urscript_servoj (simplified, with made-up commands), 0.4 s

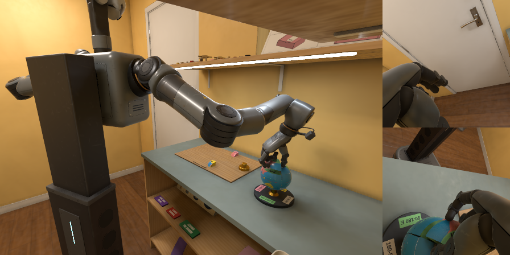R joints -31 57 36 97 89 -98 -127, 281 -614 162, 29 -20 -94, -22 94 -27, 19, tips 19 27 126, 27 82 110, 6 44 74, -14 68 121. L joints -30 75 55 131 84 -82 23, 416 443 437, 0 -1 -100, -100 -1 0, 96, tips 17 13 122, 29 -106 123, 6 -107 125, -18 -107 121. Torso joints 780. Base. Camera -484 -598 495, 88 41 -25, 42 -91 -1
right: servoj([-0.5358, 0.9914, 0.6322, 1.6967, 1.5521, -1.7163, -2.2164])
right: rq_move(204)
right: set_thumb([0.019, 0.027, 0.126])
right: set_index([0.027, 0.082, 0.110])
right: set_middle([0.006, 0.044, 0.074])
right: set_ring([-0.014, 0.068, 0.121])
left: servoj([-0.5275, 1.3029, 0.9589, 2.2921, 1.4685, -1.4399, 0.3998])
left: rq_move(0)
left: set_thumb([0.017, 0.013, 0.122])
left: set_index([0.029, -0.106, 0.123])
left: set_middle([0.006, -0.107, 0.125])
left: set_ring([-0.018, -0.107, 0.121])
set_torso([0.780])
set_base([0.000, 0.000, 0.0000])

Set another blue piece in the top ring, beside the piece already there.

right: rq_move(191)
right: set_thumb([0.017, 0.021, 0.126])
right: set_index([0.027, 0.081, 0.109])
right: set_ring([-0.015, 0.068, 0.121])
set_base([0.000, 0.000, -0.0001])
